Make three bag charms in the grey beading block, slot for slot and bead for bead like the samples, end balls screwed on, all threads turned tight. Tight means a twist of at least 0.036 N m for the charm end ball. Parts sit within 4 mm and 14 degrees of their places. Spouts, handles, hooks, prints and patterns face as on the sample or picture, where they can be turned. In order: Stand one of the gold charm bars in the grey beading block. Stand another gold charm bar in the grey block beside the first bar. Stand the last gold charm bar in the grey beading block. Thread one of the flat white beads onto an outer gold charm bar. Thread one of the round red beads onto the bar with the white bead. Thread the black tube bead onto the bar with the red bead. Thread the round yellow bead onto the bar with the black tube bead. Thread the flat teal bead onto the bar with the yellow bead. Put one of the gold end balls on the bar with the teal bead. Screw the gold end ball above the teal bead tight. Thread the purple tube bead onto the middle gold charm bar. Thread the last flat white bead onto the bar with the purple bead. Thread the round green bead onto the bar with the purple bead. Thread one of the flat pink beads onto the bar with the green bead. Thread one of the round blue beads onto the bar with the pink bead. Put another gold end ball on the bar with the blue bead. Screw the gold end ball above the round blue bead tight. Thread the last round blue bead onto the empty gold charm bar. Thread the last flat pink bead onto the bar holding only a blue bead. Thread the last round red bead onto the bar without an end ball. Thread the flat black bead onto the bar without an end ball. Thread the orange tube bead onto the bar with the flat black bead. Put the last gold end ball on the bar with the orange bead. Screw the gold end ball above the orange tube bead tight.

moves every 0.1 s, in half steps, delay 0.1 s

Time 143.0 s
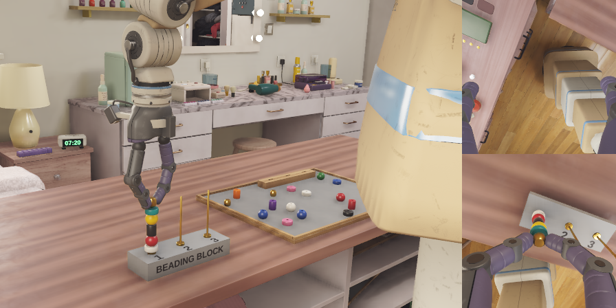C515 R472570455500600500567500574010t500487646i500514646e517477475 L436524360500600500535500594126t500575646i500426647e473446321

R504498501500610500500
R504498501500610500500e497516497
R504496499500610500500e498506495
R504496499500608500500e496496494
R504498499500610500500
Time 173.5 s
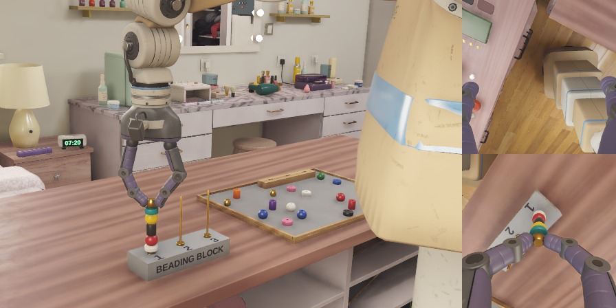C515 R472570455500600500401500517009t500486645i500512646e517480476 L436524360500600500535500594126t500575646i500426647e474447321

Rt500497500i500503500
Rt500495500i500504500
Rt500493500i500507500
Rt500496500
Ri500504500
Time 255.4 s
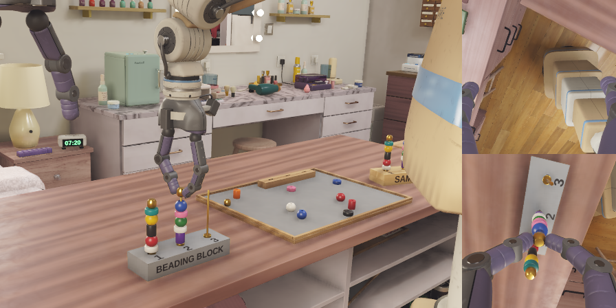C515 R483569464500600500578500437010t500487646i500513646e532476480 L453524376500600500535500594126t500575646i500426647e490447337

R506500502
R504500501
hold
hold
hold
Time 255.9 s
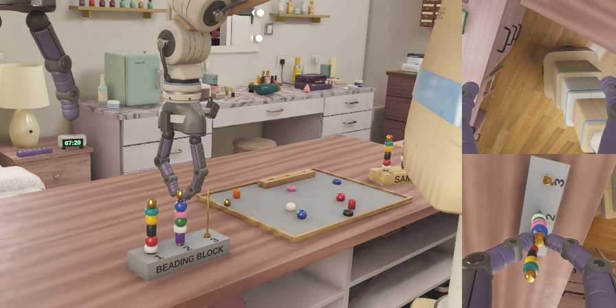C515 R483570464500600500578500437010t500486646i500513646e532477480 L453524376500600500535500594126t500575646i500426647e490447337

R506498502500526500500
R506498502500554500500
R506498502500580500500
R506498502500600500500
R506498502500612500500
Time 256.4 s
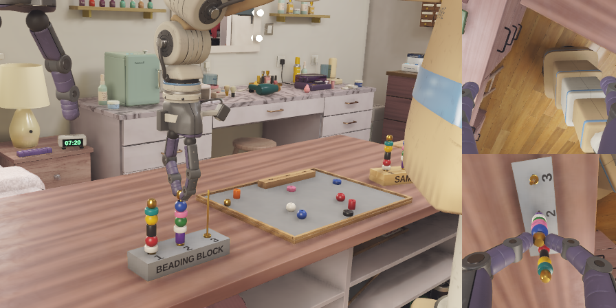C515 R483570465500600500543500410010t500486646i500513646e532479480 L453524376500600500535500594126t500575646i500426647e490447337

R506500502500614500500
R506498502500612500500e500506494
R508498501500610500500
R508498501502612501500e500504494
R506498502500612500500e498500493
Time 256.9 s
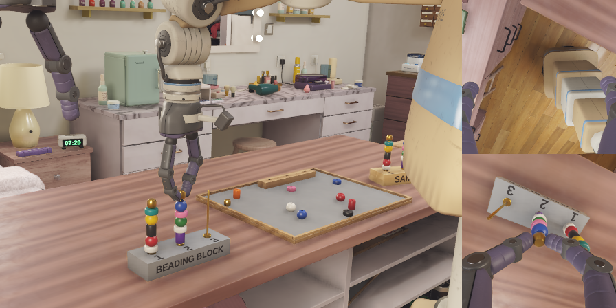C515 R483570465500600500436500423010t500487646i500513646e532482480 L453524376500600500535500594126t500575646i500426647e491447337

R506498502500612500500e498500493
R506498500500614500500e498502493
R506498500500610500500e498502493
R506498500499606502500
R506498500499592502500
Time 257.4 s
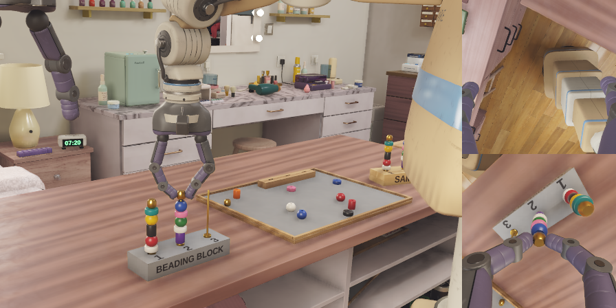C515 R483570465500600500400500504010t500486646i500513646e532482480 L453524376500600500535500594126t500575646i500426647e491447337

R506498502500572500500
R506498502500538500500
hold
R506498500500502500500
hold
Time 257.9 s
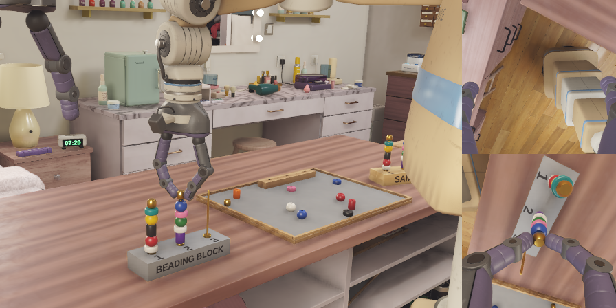C515 R483570465500600500411500546010t500487646i500513646e532484480 L453524376500600500535500594126t500575646i500426647e490447337

hold
Rt500504498i500495498
Rt500501500i500498500
Rt500499500i500501500
Rt500497500i500503500
Rt500495500i500505500
hold
Rt500497500
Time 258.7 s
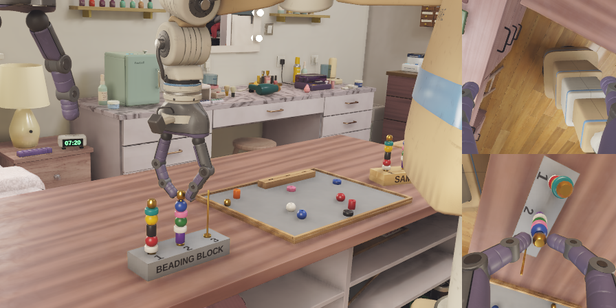C515 R483570464500600500411500546019t500482646i500518646e532484480 L453524376500600500535500594126t500575646i500426647e490447337

hold
R506496502500496500500t500499500
R506496502500476500500
R506498500500450500500
R506498500500422500500e498484493
R506496502500402500500
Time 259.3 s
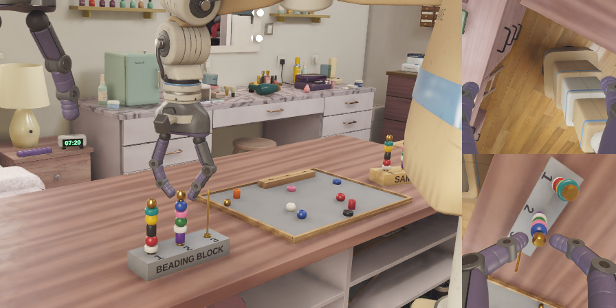C515 R483570464500600500402500521022t500480646i500519647e532482480 L453524376500600500535500594126t500575646i500426647e491447337

R506496502499394502500
R504496499499390502500
R504498501500390500500
R504496501500390500500
R506496502500390500500
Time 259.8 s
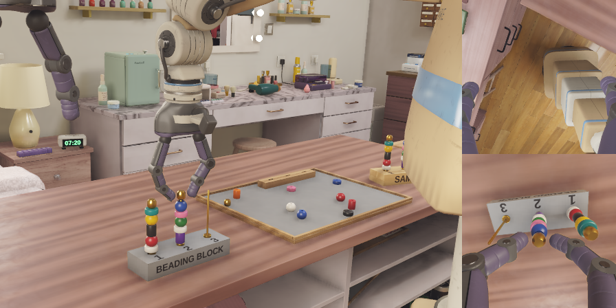C515 R483570465500600500428500431022t500480646i500519647e532477480 L453524376500600500535500594126t500575646i500426647e490447337

R506496502500390500500e500498494
R504498499500392500500
R504498501500390500500e498510493
R504496501500390500500
R506498502500392500500e499508496
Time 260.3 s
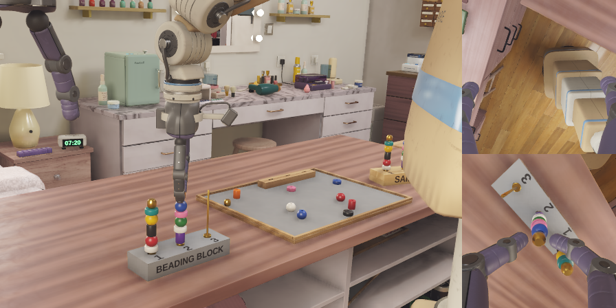C515 R483570464500600500521500402022t500480646i500519647e532476480 L453524376500600500535500594126t500575646i500426647e490447337

R506498502500392500500
R504498501500392500500e498510493
R504496501500390500500
R506498500500392500500e497508497
R506498502500390500500
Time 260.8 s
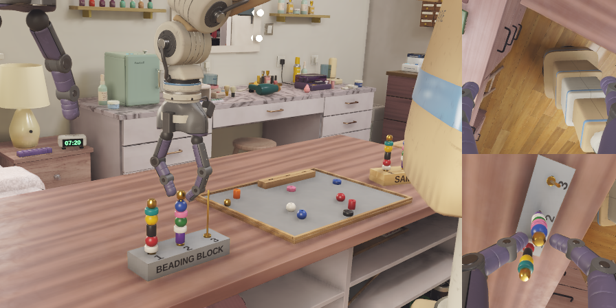C515 R483570464500600500589500455022t500480646i500519647e532476480 L453524376500600500535500594126t500575646i500426647e491447337

R506498502500390500500e499506496
R506498502500388500500e499508497
R504496501500390500500e498508495
R504496501500392500500
R504498499500390500500e498502495
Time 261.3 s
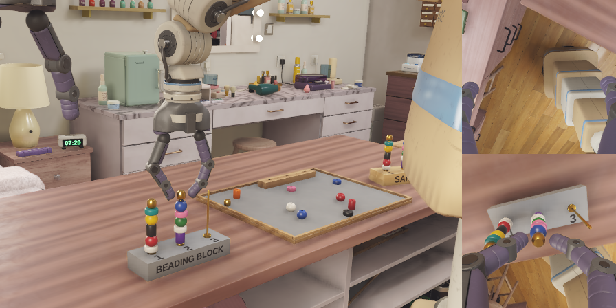C515 R483570464500600500579500561022t500480646i500519647e532476479 L453524376500600500535500594126t500575646i500426647e490447337

R504496501500392500500e496508499
R506498502500394500500e499512497
R506498502500412500500
R506498502498432499500
R504496501500462500500
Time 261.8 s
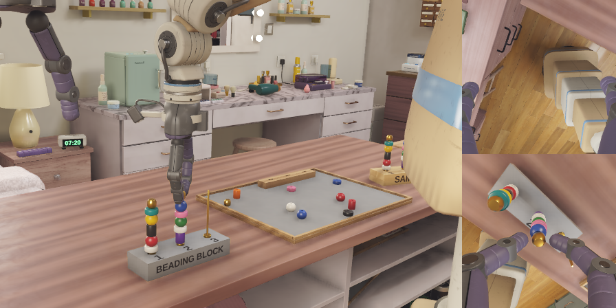C515 R483570465500600500501500600022t500480646i500519647e532475479 L453524376500600500535500594126t500575646i500426647e491447337

hold
hold
hold
Rt500505500i500495500
hold
Rt500505500i500495500
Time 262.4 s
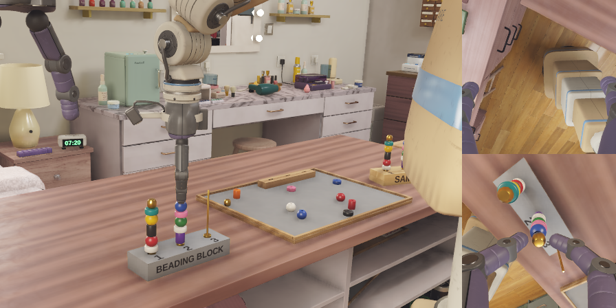C515 R483570464500600500490500600018t500482646i500517647e532475479 L453524376500600500535500594126t500575646i500426647e491447337

Rt500501500
Rt500505499i500493498
Rt500506498i500492497
R504498501500512500500i500492497
R504498501500536500500t500506498i500492497
R504496501499564502500
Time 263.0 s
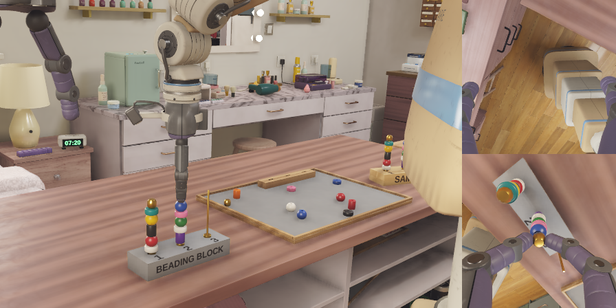C515 R483570465500600500494500600010t500486646i500513646e532475479 L453524376500600500535500594126t500575646i500426647e491447337

R506496502499590502500
R506498502500602500500t500505498
R506498502500606500500
R506498500500608500500
R506498500500608500500
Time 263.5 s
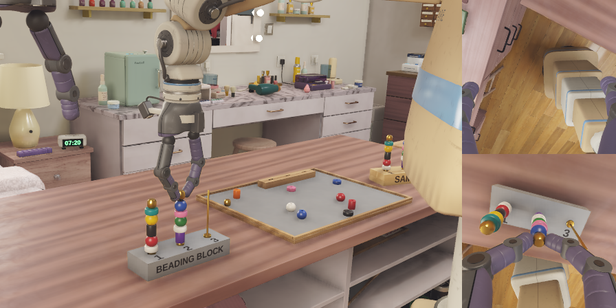C515 R483570465500600500567500574010t500487646i500513646e532480480 L453524376500600500535500594126t500575646i500426647e491447337

R506498502500608500500e499512491
R506496502500608500500e498500493
R506496500500608500500
R506498500500606500500e498504493
R506498502500610500500
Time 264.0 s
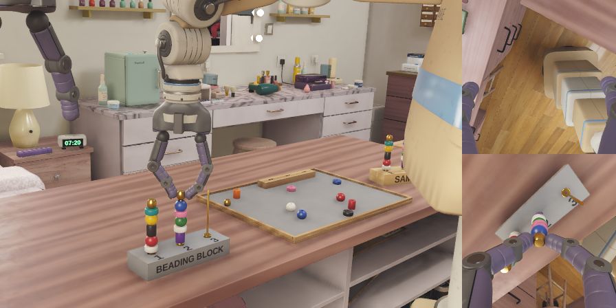C515 R483570464500600500599500485010t500487646i500513646e532482480 L453524376500600500535500594126t500575646i500426647e490447337

R504496501500608500500e500500489
R506498500500610500500
R506496500500606500500e496500494
R506498502500608500500
R506496502500608500500e498502493
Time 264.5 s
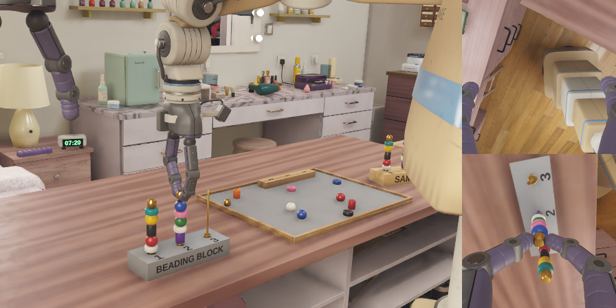C515 R482570465500600500532500405010t500487646i500513646e532482480 L453524376500600500535500594126t500575646i500426647e490447337

R506498500500610500500e496498492
R506496502500608500500
R506498502500608500500e496506492
R506498502500608500500e498502493
R506496500500610500500e498500493
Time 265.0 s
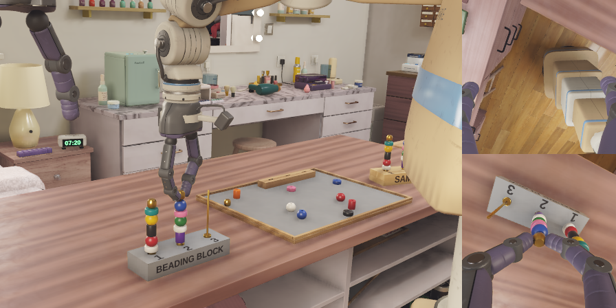C515 R482570465500600500438500422010t500487646i500513646e531482480 L453524376500600500535500594126t500575646i500426647e491447337

R506498500500610500500e498502493
R506498502500610500500e498502493
R506498500500606500500e498502493
R506496500502598501500
R506498500502578501500
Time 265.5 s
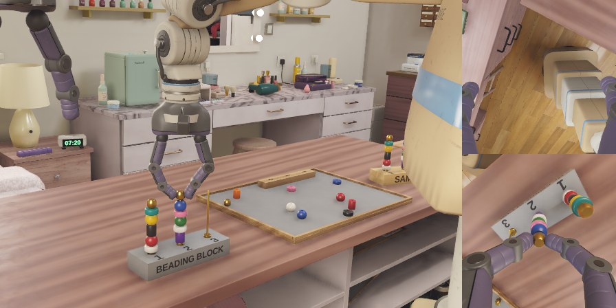C515 R482570464501600500400501510010t500487646i500513646e531482479 L453524376500600500535500594126t500575646i500426647e490447337

R506498502499552502500
R506498502499524502500
hold
hold
hold
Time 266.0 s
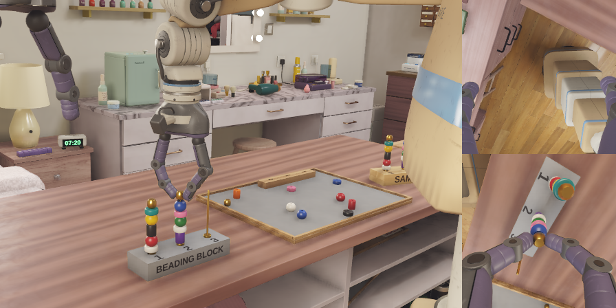C515 R482570464500600500408500540010t500487646i500513646e532484480 L453524376500600500535500594126t500575646i500426647e490447337

hold
Rt500504499i500494498
Rt500501499i500498499
Rt500499500i500501500
Rt500497500i500503500
Rt500495500i500505500
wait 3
R506496502500496500500t500499500
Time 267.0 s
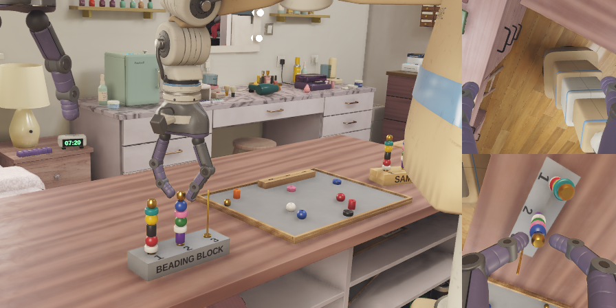C515 R482570464500600500408500540021t500481646i500519647e531484480 L453524376500600500535500594126t500575646i500426647e490447337

R506496502500478500500
R506498500500454500500
R506498500500426500500
R506496502500406500500e497480497
R506496502500398500500
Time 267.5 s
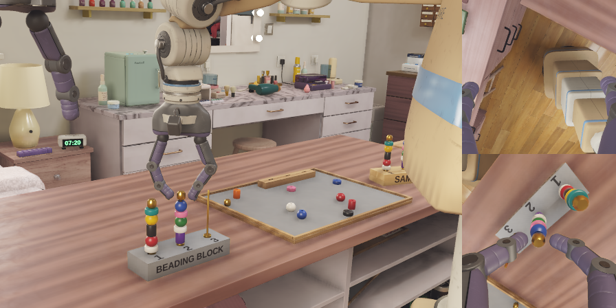C515 R482570464500600500401500490022t500480646i500519647e532481480 L453524376500600500535500594126t500575646i500426647e490447337

R508498501500400500500
R504496499498398499500
R504496501498400499500
R506498502500398500500e498496495
R506498502500398500500
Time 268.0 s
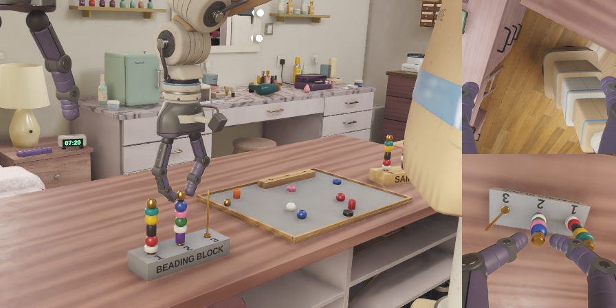C515 R483570464500600500450500414022t500480646i500519647e532476480 L453524376500600500535500594126t500575646i500426647e490447337

R504498501500398500500e498502495
R506498502500396500500e499508497
R506498502500396500500
R504496501500398500500e495506496
R504496499500400500500e498512493
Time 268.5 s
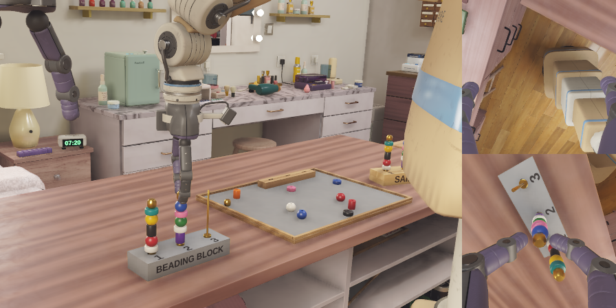C515 R483570465500600500532500405022t500480646i500519647e532476479 L453524376500600500535500593126t500575646i500426647e491448337

R506498502500400500500
R506498502500398500500e500508494
R504496501500396500500
R506498502500396500500e497504497
R506498502500396500500
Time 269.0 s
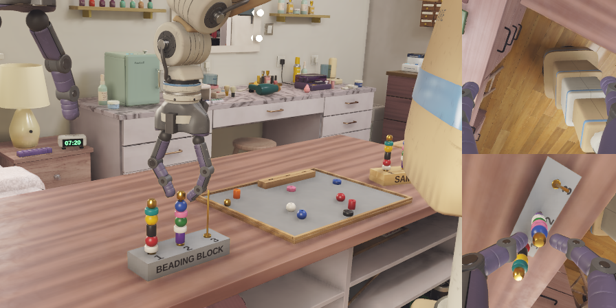C515 R483570464500600500595500469022t500480646i500519647e532476479 L453524376500600500535500594126t500575646i500426647e491447337

R506498502500396500500e499508496
R504498499500400500500
R504496501500418500500e496506499
R504496501500436500500
R506498502498464499500
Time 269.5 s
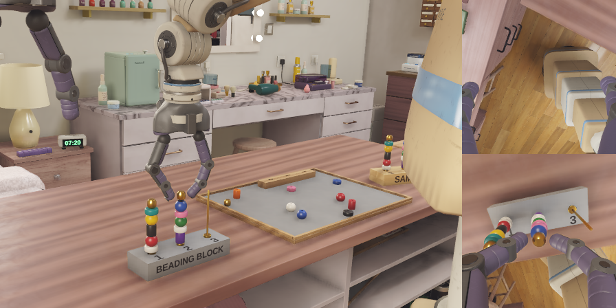C515 R483570464500600500583500556022t500480646i500519647e532476479 L453524376500600500535500594126t500575646i500426647e490447337

hold
hold
hold
Rt500505500i500495500
hold
Rt500505500i500495500
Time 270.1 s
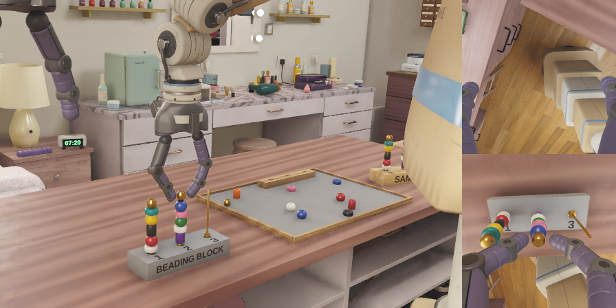C515 R483570465500600500580500560018t500482646i500517647e532476479 L453524376500600500535500594126t500575646i500426647e490447337

Rt500501500
Rt500504499i500493498
Rt500506498i500492497
R504498499500512500500i500492497
R504498499500534500500t500506498
R504498501502560501500
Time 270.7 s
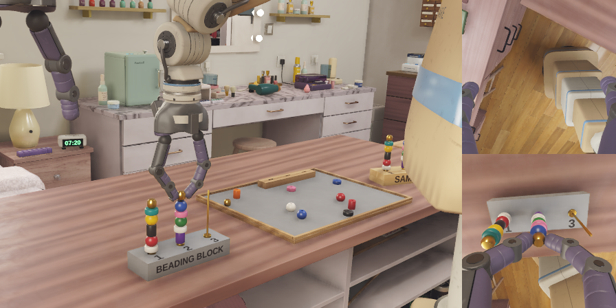C515 R483570464501600500584500554010t500486646i500513646e532476479 L453524376500600500535500594126t500575646i500426647e490447337

R506498502502586501500
R506498502499598502500
R506498502499604502500
R506496502500602500500
R506498500500604500500
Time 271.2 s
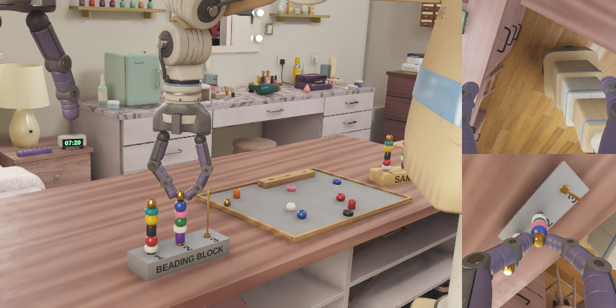C515 R483570465500600500594500467010t500486646i500513646e532481480 L453524376500600500535500594126t500575646i500426647e490447337

R506498500500604500500e498510493
R506498502500604500500e498496493
R506496502500604500500
R506496500500604500500e499506491
R506498500500602500500e499502491
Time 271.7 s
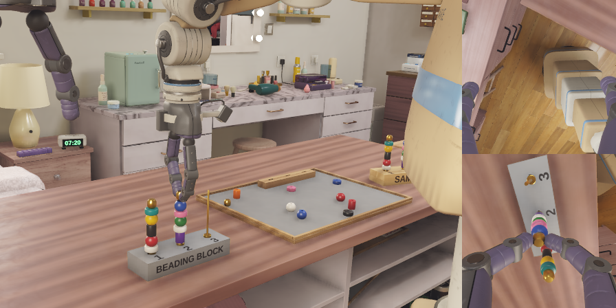C515 R483570464500600500528500404010t500486646i500513646e532482480 L453524376500600500535500594126t500575646i500426647e490447337

R506498502500604500500e501500492
R506498502500604500500e499502491
R506496502500604500500
R506498500500604500500e499506491
R506498500500602500500e498500493
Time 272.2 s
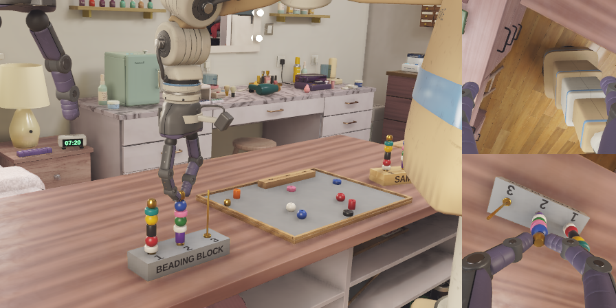C515 R483570464500600500437500422010t500486646i500513646e531482480 L453524376500600500535500594126t500575646i500426647e490447337

R506496500499602502500
R506498502499604502500e501502498
R506498502500604500500e500500489
R504496501500604500500e498504489
R506498500500594500500
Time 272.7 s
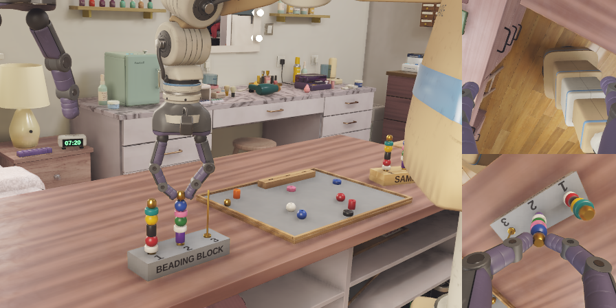C515 R483570464500600500400500505010t500486646i500513646e531482480 L453524376500600500535500594126t500575646i500426647e490447337

R506496502500576500500
R508498503500548500500
R506498500500522500500
hold
hold
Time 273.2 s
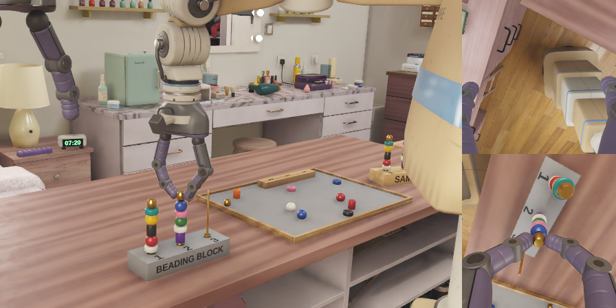C515 R483570464500600500410500543010t500486646i500513646e531484479 L453524376500600500535500594126t500575646i500426647e490447337

hold
Rt500503499i500496499
Rt500499500i500499500
Rt500498500i500502500
Rt500496500i500504500
Rt500496500i500505500
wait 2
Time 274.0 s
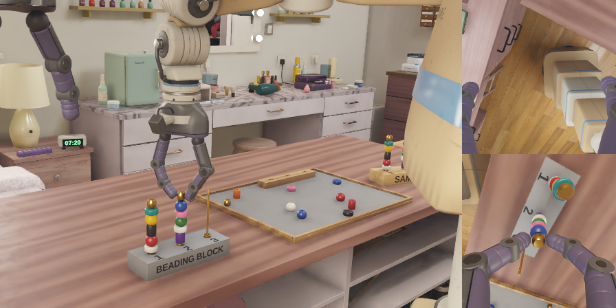C515 R483570464500600500409500542017t500482646i500516647e531484479 L453524376500600500535500594126t500575646i500426647e490447337

Rt500499500
R506498502500488500500i500501500
R506498502500466500500
R506496502499440502500
R508496501499416502500e501482503
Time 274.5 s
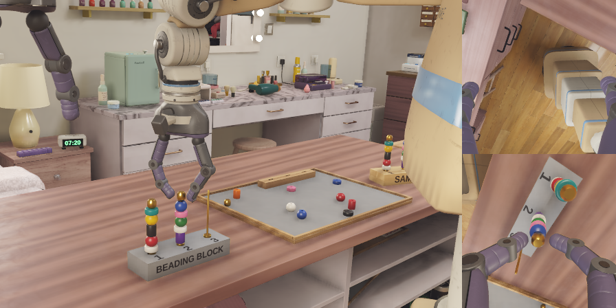C515 R482570464500600500405500532022t500480646i500519647e531484479 L453524376500600500535500594126t500575646i500426647e490447337

R508498503500402500500e499480496 Le499502508
R506498502500398500500e500482494
R506500500500398500500
R504494501500398500500
R506498502500396500500
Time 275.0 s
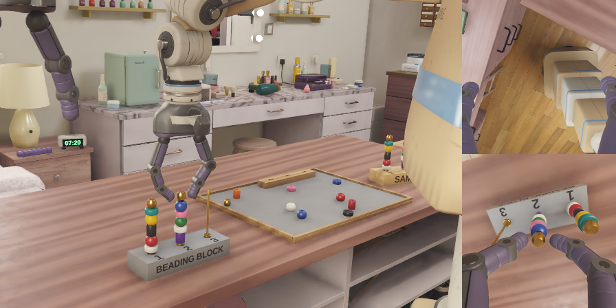C515 R483570464500600500414500449022t500480646i500519647e532479480 L453524376500600500535500594126t500575646i500426647e490447337

R506498500500396500500e500500494
R504496501500396500500
R504498501500396500500e498504495
R506496502500396500500
R506498502500398500500e500506494
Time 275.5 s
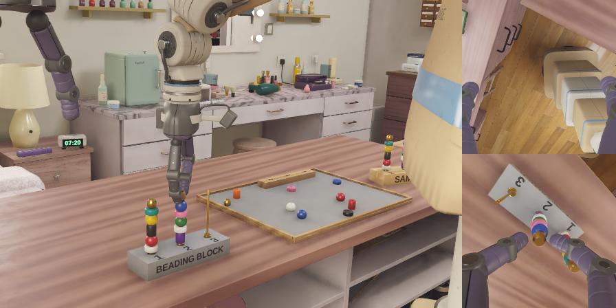C515 R483570465500600500502500400022t500480646i500519647e532476480 L453524376500600500535500594126t500575646i500426647e490447337

R506498500500396500500e500510494
R506498502500396500500
R506496502500398500500e500504494
R504496501500398500500
R504498501500398500500e498508493
